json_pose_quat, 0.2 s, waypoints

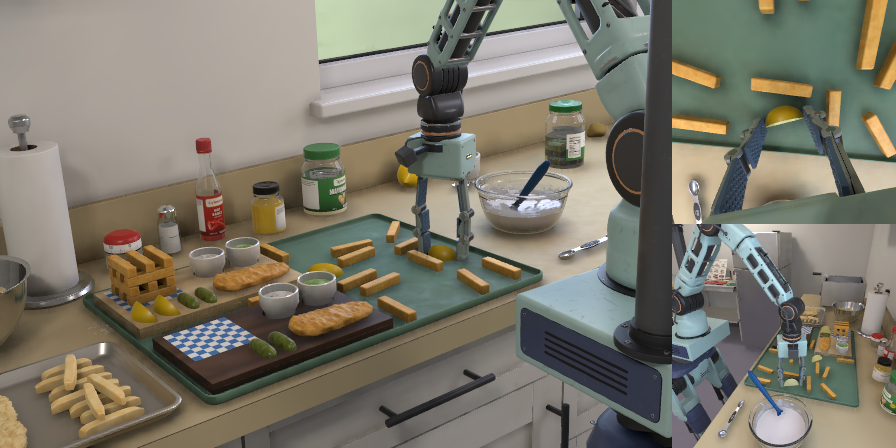R 509 -43 26, 0 0 -100, 90 45 0, 55. Base. Camera -625 803 541, 82 -47 -32, -51 -86 -6
{"arm": {"position": [0.509, -0.043, 0.026], "rotation": [0.000, -0.527, -0.850, 0.000], "gripper": 0.055}, "base": [0.000, 0.000, 0.000]}

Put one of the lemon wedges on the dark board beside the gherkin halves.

{"arm": {"position": [0.509, -0.043, 0.035], "gripper": 0.053}}
